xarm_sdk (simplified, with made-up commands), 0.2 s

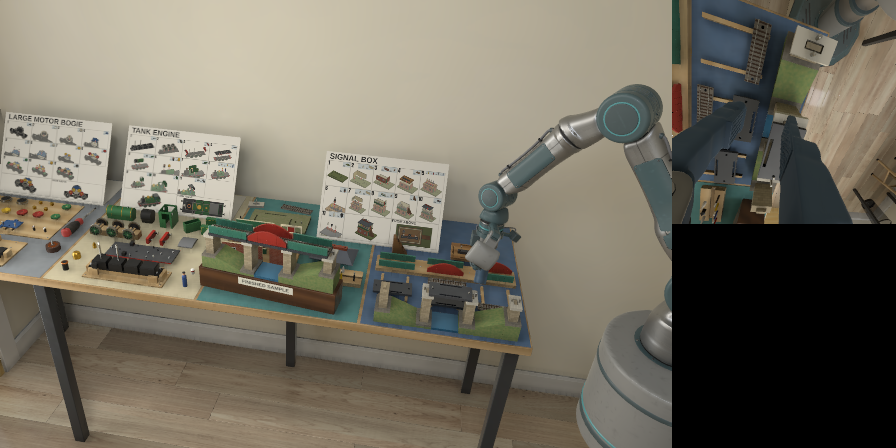R 406 308 160, -9 5 -100, -92 39 10, 47. Base. Camera -775 1023 1102, 83 -21 -52, -22 -98 5
arm.set_servo_cartesian([405.8, 308.0, 159.7, 174.4, 0.5, -113.0])
arm.set_gripper_position(446)
base.move(0.0, 0.0, 0.0)

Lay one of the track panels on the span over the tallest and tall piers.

arm.set_servo_cartesian([413.7, 256.4, 146.5, 174.3, 0.0, -113.0])
arm.set_gripper_position(389)
base.move(-0.1, 0.1, 0.0)
